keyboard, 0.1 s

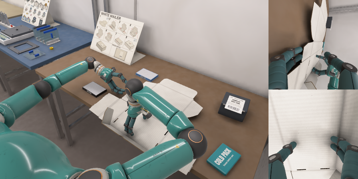R 25 704 656, 8 99 9, -63 12 -76, 93, tips 0 -55 145, 12 55 146, -12 56 146. L -51 661 893, 81 38 -44, 34 -92 -19, 59, tips 0 39 146, 12 -37 147, -12 -37 146. Base. Camera 1577, 1 60 80, 100 -1 0

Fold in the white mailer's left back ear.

R> a1 s1 i2 l2 x1 L> f1 x1
